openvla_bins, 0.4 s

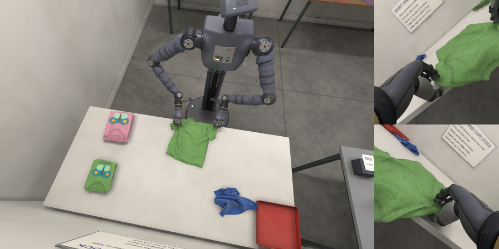R -56 -12 1406, 0 76 65, 0 65 -76, 33, tips 15 23 124, 21 71 126, 4 71 125, -13 71 122, -28 74 109. L 229 1 1400, -15 73 66, 31 -60 74, 29, tips 14 -25 124, 21 -69 125, 4 -69 125, -12 -70 122, -27 -72 109. Base. Camera 1298, 1 -42 -91

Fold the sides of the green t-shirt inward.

116 108 134 140 126 127 93 128 127 128 128 129 128 128 128 128 128 129 128 128 128 128 145 117 124 139 132 130 81 129 129 128 128 127 128 128 127 128 128 127 128 128 127 128 128 128 128
